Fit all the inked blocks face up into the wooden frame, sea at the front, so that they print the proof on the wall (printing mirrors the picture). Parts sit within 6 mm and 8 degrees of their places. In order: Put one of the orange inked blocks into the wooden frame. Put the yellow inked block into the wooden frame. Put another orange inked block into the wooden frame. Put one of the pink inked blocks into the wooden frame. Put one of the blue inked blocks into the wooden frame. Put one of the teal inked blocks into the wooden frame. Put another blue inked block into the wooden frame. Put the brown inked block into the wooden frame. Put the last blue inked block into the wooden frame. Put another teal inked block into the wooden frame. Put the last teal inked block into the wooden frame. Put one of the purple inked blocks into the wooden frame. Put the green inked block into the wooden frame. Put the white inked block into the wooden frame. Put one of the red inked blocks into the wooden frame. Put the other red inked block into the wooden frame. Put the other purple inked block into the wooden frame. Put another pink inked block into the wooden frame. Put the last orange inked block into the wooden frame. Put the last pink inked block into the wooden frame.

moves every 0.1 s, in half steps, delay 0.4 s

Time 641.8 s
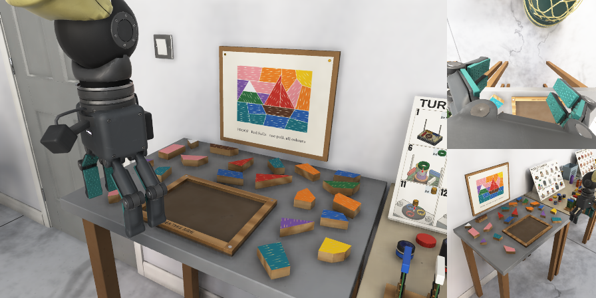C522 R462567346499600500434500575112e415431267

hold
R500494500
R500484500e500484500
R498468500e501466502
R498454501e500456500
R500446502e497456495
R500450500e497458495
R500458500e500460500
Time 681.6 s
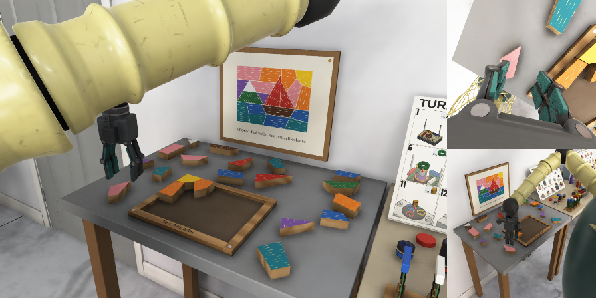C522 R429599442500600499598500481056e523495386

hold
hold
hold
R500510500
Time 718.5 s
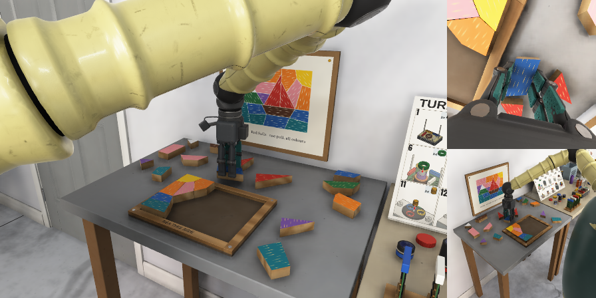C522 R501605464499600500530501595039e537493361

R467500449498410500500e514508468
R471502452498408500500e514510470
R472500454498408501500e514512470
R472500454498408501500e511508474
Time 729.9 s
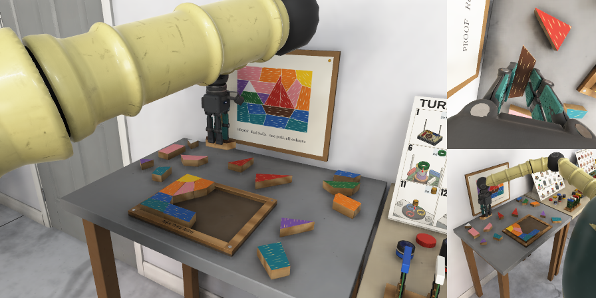C522 R492599499501600503453503412029e526503385

R474500374497504503500e537486417
R474500374e533490417
R471502375496502501500e530492419
R471502377496502501500e525494424
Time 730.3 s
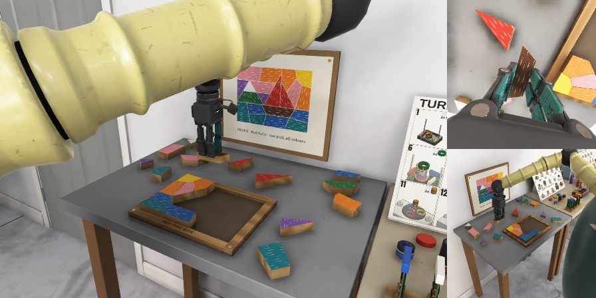C522 R485599468501600502450502413029e536498367

R474502380e523498423
R478504396498502501500e522506429
R481508417e515506446
R488508448e508504469
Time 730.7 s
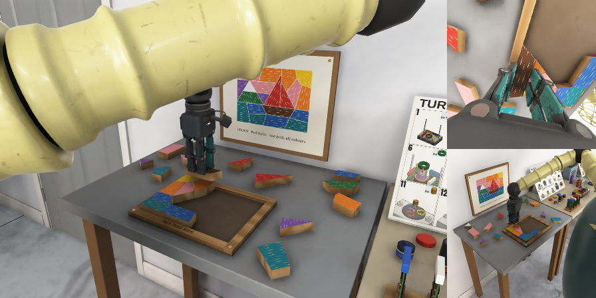C522 R480599444500600501449501414029e543496348

R494508476e503504488
R497506489e501504496
R498504493
R497502495
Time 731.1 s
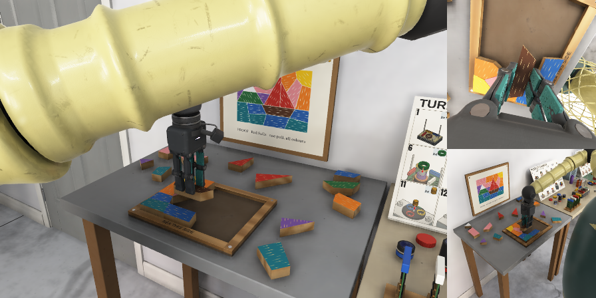C522 R476600422500600501448501415029e547496336

hold
hold
hold
hold
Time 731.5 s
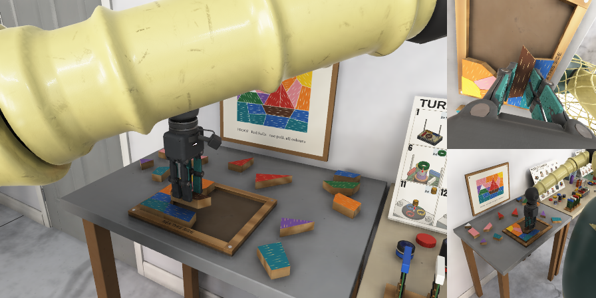C522 R475601421500600500448500415029e547497335

R500502500
R500504498
R499506498500502500500
R498506500
R500506500
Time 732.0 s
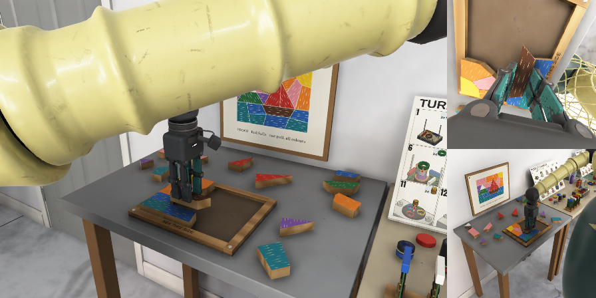C522 R475601420500600500448500415029e547497335

R500506500
R498506501
R496506501
R496506501
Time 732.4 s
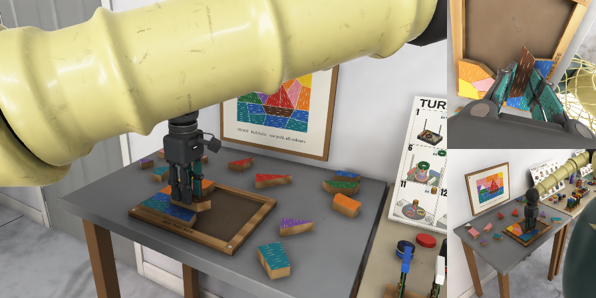C522 R475603420500600500447500415029e547498336

R498506501
R498506501
R496506499
R496504499
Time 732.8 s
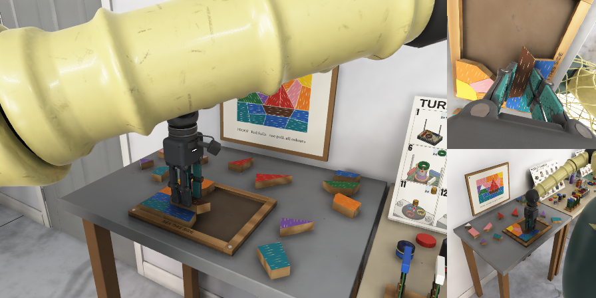C522 R474604420500600500447500415029e547498337

R498504500
R500506502
R500506502
R498504500
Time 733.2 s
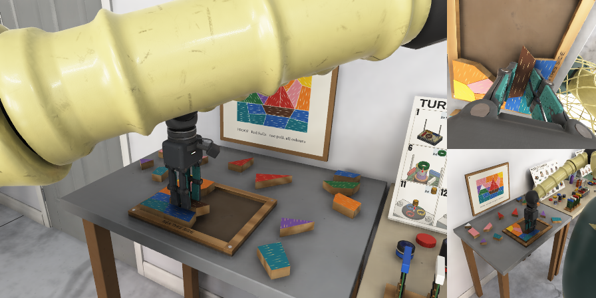C522 R474605420500600500447500415029e547498338

hold
hold
hold
hold
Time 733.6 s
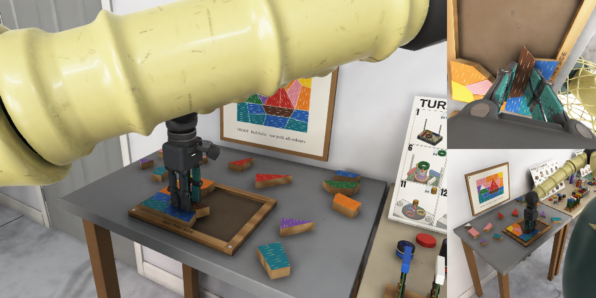C522 R474607420500600500447500415029e547499338

hold
R500500500
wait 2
R500500502500498500515
R500500502500498500507
hold
R498500500
hold
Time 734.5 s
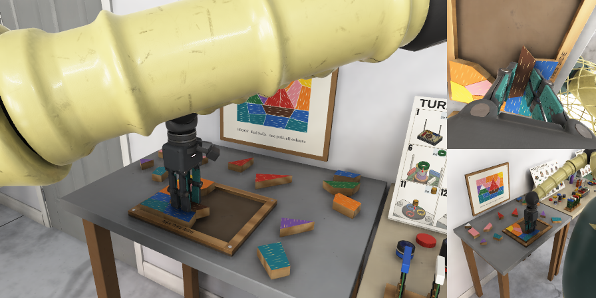C522 R474607420500600500448500415042e547499338

R500490500e501502494
R502478500500502500500e503498486
R515466506500510500500
R532460512498522500504
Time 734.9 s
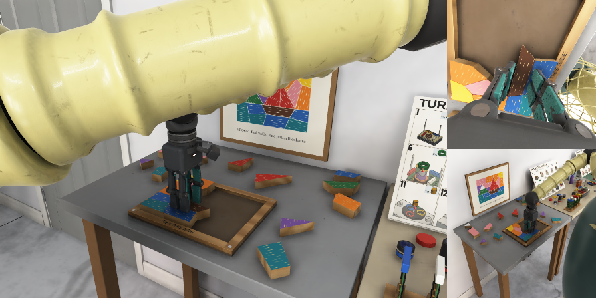C522 R474607420500600500448500415036e547499338

R558468523498536501500
R579482532500548502504e505504470
R596492538500564500500e506510477
R605498543500578500504e504506484
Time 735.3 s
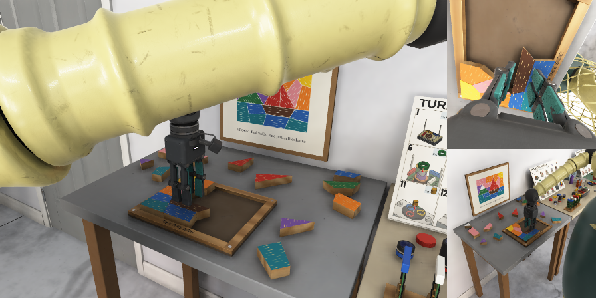C522 R479599423500600500438500421040e547497334

R605500543500586498500e502504492
R601498542500590498503e500502500
R599498541500590498500e501504502
R598498539500590500500
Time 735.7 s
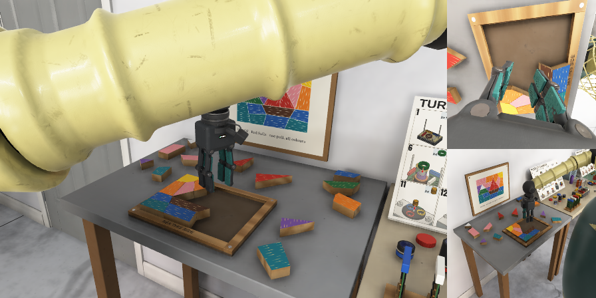C522 R501598431498600500407498463047e548498329

R594500538500590500500
R592498537500590498500e495496519
R591498539499590498500e496502524
R592498537499590498505e495502530
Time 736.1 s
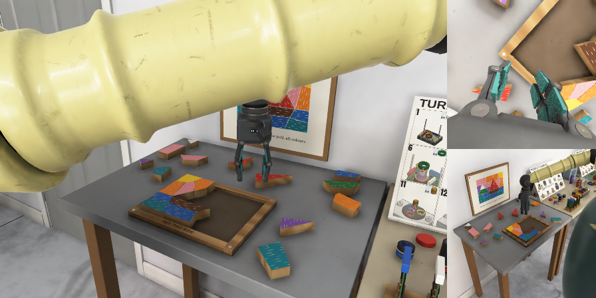C522 R520598439498600499403498523050e548499330

R596500538500590498500e494500533
R599498541500590498500e492502539
R601498542500586498497e491506545
R601500542500582498500e489510551
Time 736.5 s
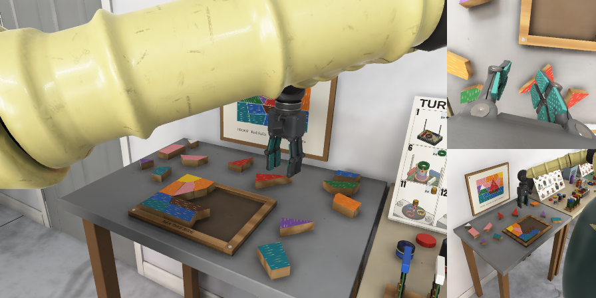C522 R541598447498600499440500580050e547499335

R595500540500570498500e489514553
R585500538500556498500e487516552
R571506530500542498500e488520547
R556510524500530498500e490520541
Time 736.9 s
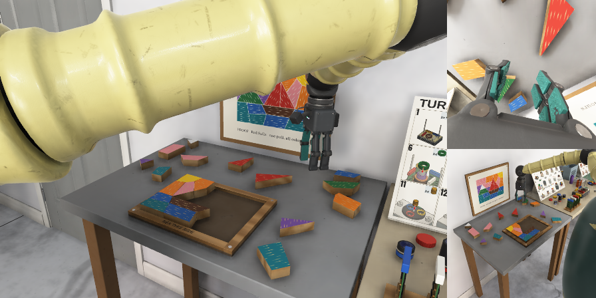C522 R564598456498600499503501600053e545500345

R535512515501518496500e495516530
R517512508501508496500
R503508503
R500502502
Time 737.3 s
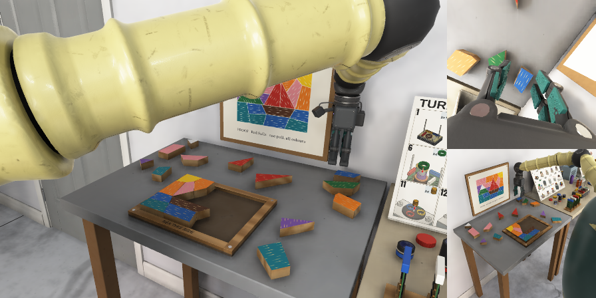C522 R581600464498600499539502592053e543505356

hold
hold
R498498500500500500500
hold
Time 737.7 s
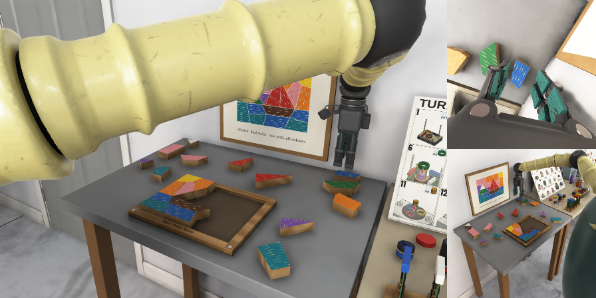C522 R583601464499600499541501591053e542506358

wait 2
R500506498
R501514496
R501524496
R501532496
R500532498
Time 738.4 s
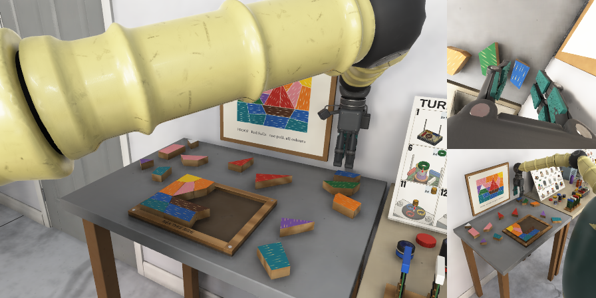C522 R583602464499600499540501591053e542506358

R500524500
R498514500
R498510500
R498506500
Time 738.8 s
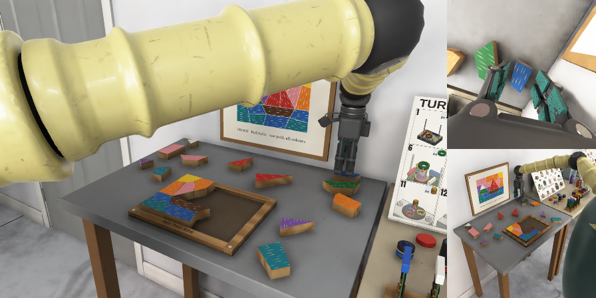C522 R583609463499600499540501591053e542509358

R498502500502500500478
hold
hold
hold
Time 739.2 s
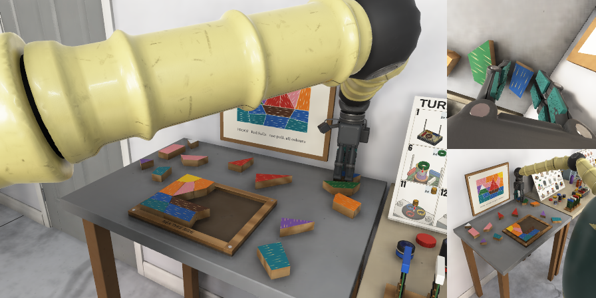C522 R583611463499600500540501591053e542510359

hold
hold
hold
hold
R500488500e501498496
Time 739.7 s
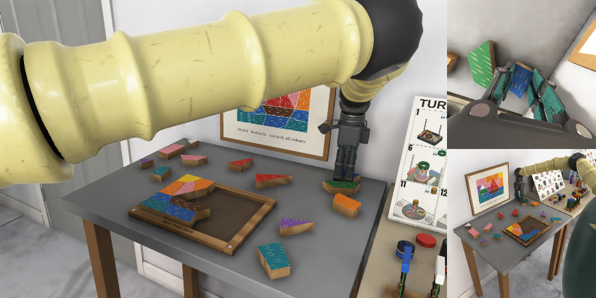C522 R583611463499600500540500591035e543510358

R496476499e502492492
R487458493500496500500e502476482
R473448485499488498500e506468468
R451456471498470500500
R430476458500452500500
R416492450500434500500e516480428
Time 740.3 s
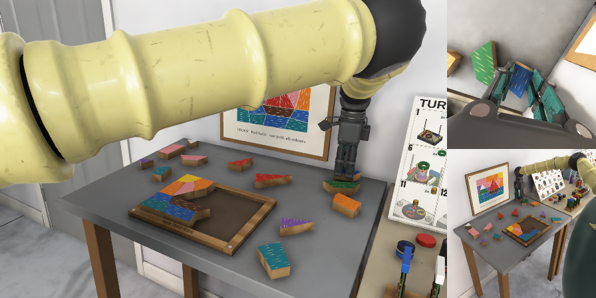C522 R582607463499600500539500592035e543508356

R408498446498420501500e515490432
R408500446498412501500e513496437
R412500449498410501500e512500445
R416500450498408501500e509500447
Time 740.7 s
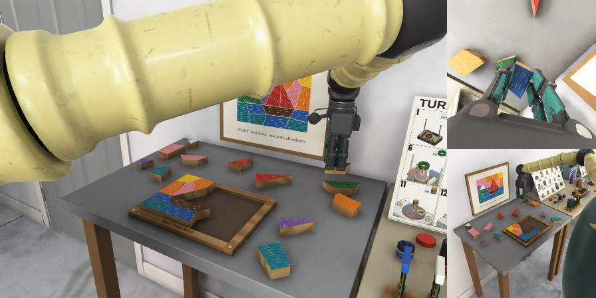C522 R569600454500600501506499600035e546501343

R419500453500408502500e508502452
R421500454500408502500e507504456
R423500454498408501500e506504460
R423500454498408500500e505506464
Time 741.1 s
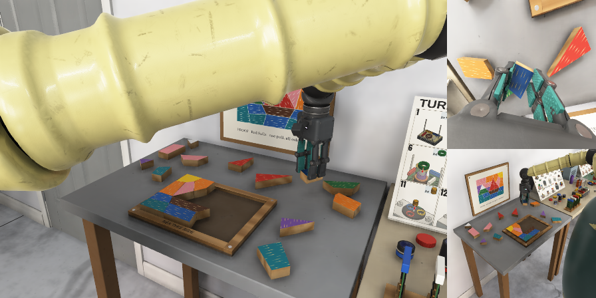C522 R549600443500600500442500581035e549500330

R420500456498410500500e504506468
R419500453498410501500e503506470
R417502451498408501500e503504472
R414502450500410502500e502506474
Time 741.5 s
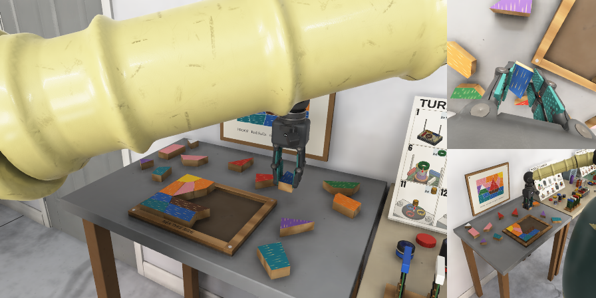C522 R532600432500600500403500524035e550501321

R412500449500416502500e501504480
R416500450500428502500e499502485
R423502454500438500500e501504486
R433504461500454500500e499504496
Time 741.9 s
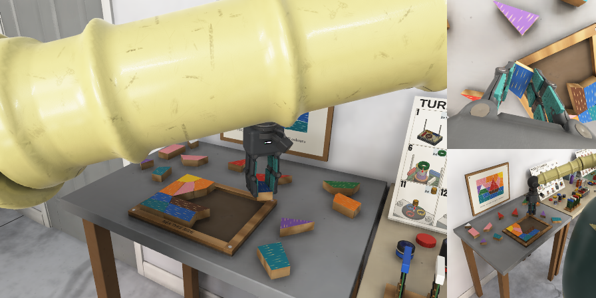C522 R514600421500600500410500456035e551502314

R448506471498468501500e500500502
R466506481498482501500e501502502
R482506491
R491504496
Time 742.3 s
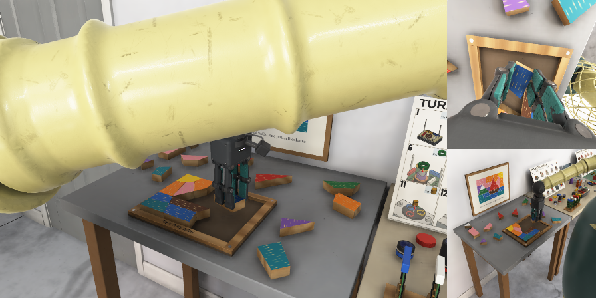C522 R496601410500600500442500418035e551503311

R495504497
R496502499
R496500499500498500500
hold
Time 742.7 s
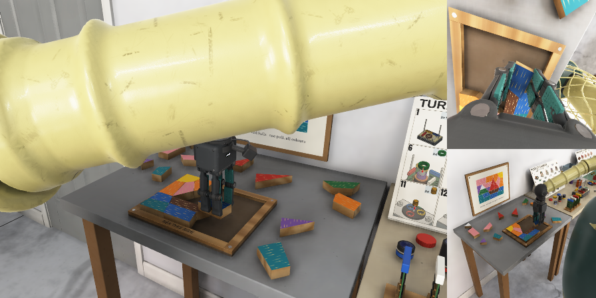C522 R493602408499600499447499415035e551503312

hold
hold
hold
R498502500
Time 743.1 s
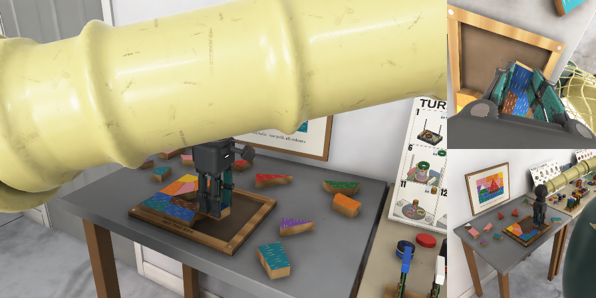C522 R492602408499600499447499415035e551503312

R498504500
R498504500
R498506501
R498506500
R498506500
R498508501
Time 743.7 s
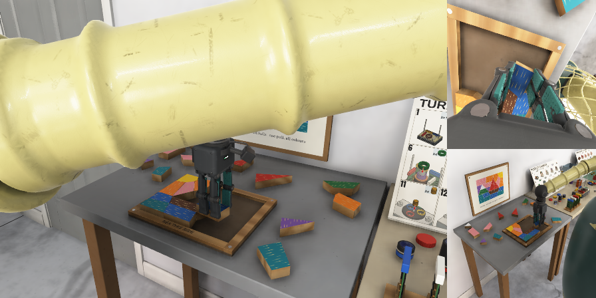C522 R492603408499600499447499415035e551503312

R499510504
R499510504
R497510503
R498510501
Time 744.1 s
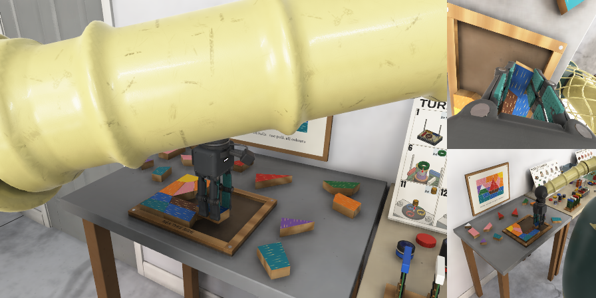C522 R492605408499600499447499415035e551504313

R500510502
R500508502
R498506500
hold
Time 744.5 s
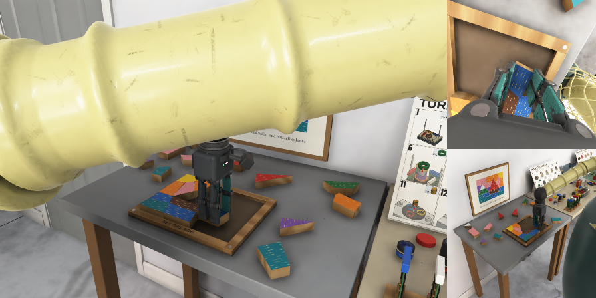C522 R491607409499600499447499415035e551504315

hold
hold
hold
hold
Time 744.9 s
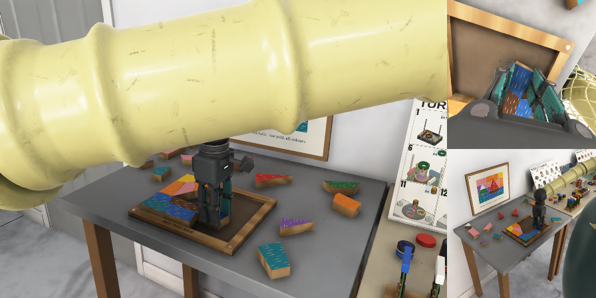C522 R492609409499600499447499415035e551505315

R500502500
hold
hold
R500502500500500500514
R500502500500500500508
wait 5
R498488501
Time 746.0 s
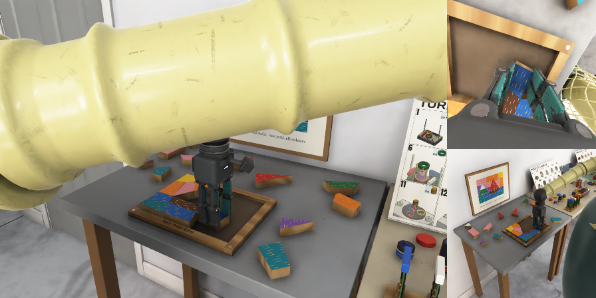C522 R492609409499600499447499415035e551505315

R495476503500502500500
R491460512500510500500e498488500
R481448526500518500504
R464458553500530500500
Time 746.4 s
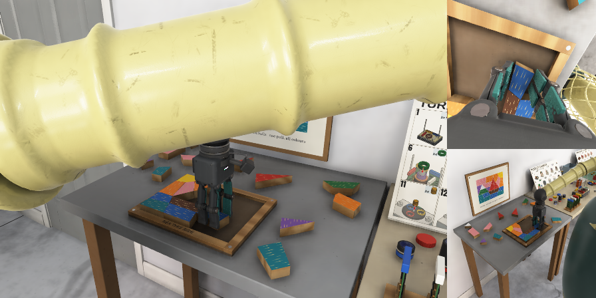C522 R492608409499600499447499415043e551504315

R447474580500542500508e481466602
R437488598500554502500e473472625
R433496603500564502500e465474632
R433500603500570500503e457478633
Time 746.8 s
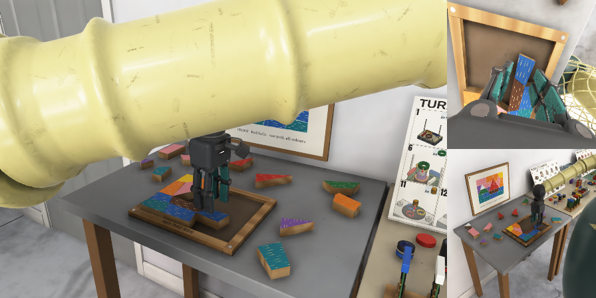C522 R487599415499600500436499423048e549499321

R431500602500572500500e453484624
R431500604502572500500e448486617
R433498603502568500500e444488610
R437500596502560500500e442492601
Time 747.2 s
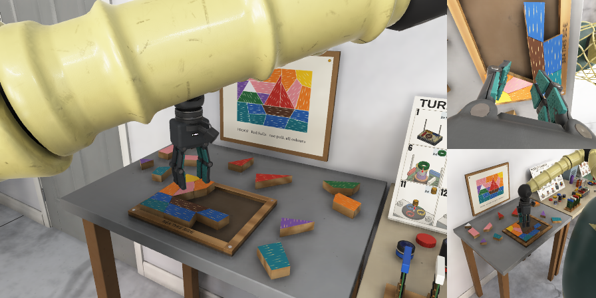C522 R471598439499600498406498467054e542493350

R441502588502550500500e445498587
R450506576502538500500e451502574
R462510561502526500500e461506556
R478514538502516500500
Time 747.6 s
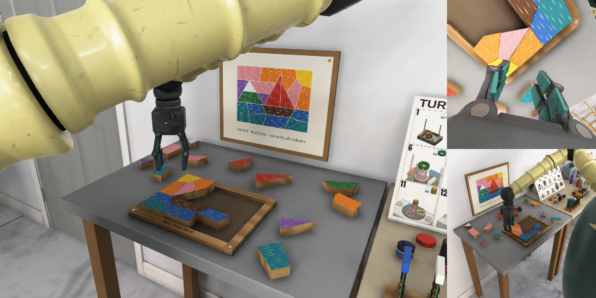C522 R459598459499600498401499511054e529490375

R489514518
R498508508502502500500
R499504504
hold
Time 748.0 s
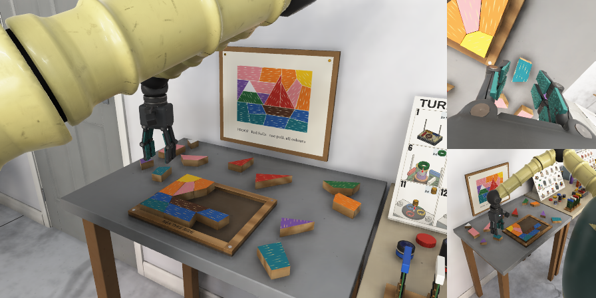C522 R449600472499600499406499533054e520491388

hold
hold
hold
hold
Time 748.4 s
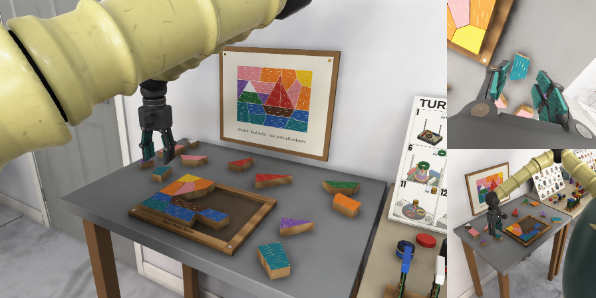C522 R449601473499600499406499533054e519492390

R502504500
R504512501
R506522501
R505528503499502498500
R501526502e500516508
R500520500
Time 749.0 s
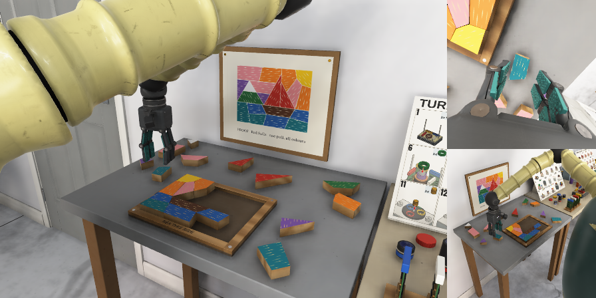C522 R450602473499600500406499533054e519493390

R502516499
R500512500
hold
R500502500500500500478
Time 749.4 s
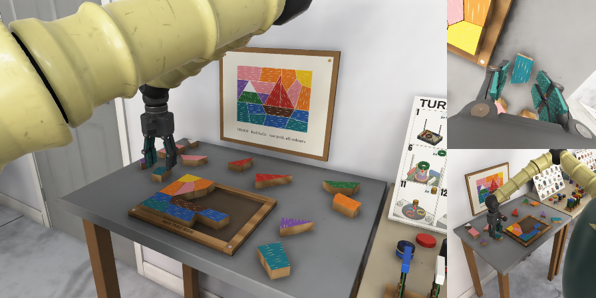C522 R450608474500600499406500534054e519496391

hold
hold
hold
hold
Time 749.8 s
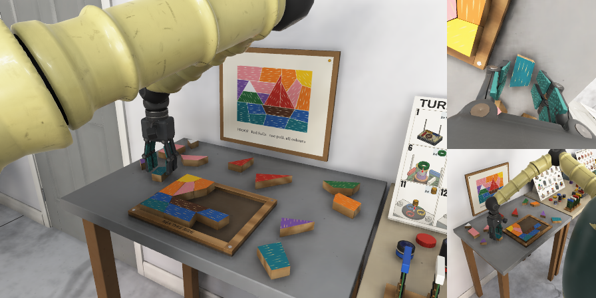C522 R450610474500600499406500534054e519496392

R498500500500500500495
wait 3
R500488500
R500476498
R505458487500496500500e510478478
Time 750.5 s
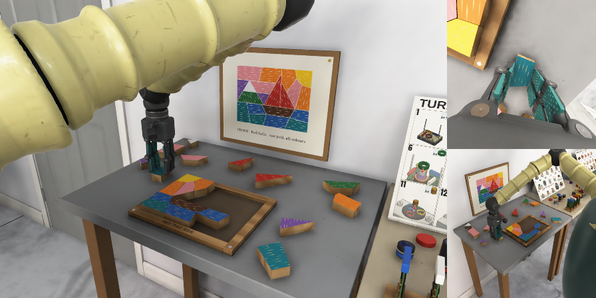C522 R451610474499600499406500534037e519496392

R512448470500490500500e522474460
R525460440500476500500e538478439
R540478415500462500500e550488422
R546492398500450500500e560498406
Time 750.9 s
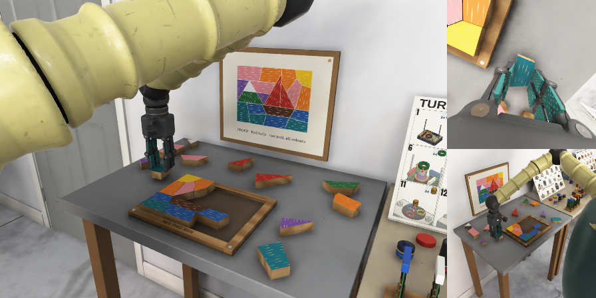C522 R452603472500600499405500532037e520494389

R550498391498438500500e560504399
R550500389498432500500e558510393
R550502389498428500500e553512387
R550502389498428500500e548516382
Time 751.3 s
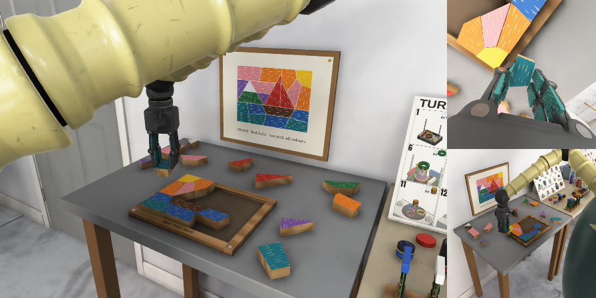C522 R459599455499600500400499506037e530490373

R550500391498432500500e543518377
R546502396498440500500e536520381
R543502403498448500500e529522384
R535504418498462500500e518522401
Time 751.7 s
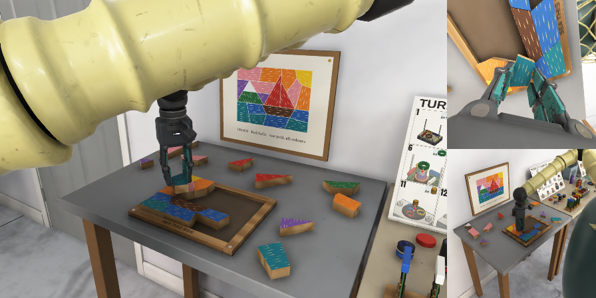C522 R472599428499600500414499449037e543493347

R529506435498474500500e512522420
R518506459498486500500
R509506482
R504506493
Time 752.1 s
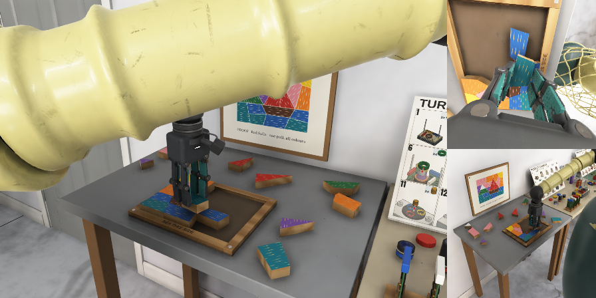C522 R480599408499600500437499422037e549498322

R501504494
R501502496
R500500498
R500500500
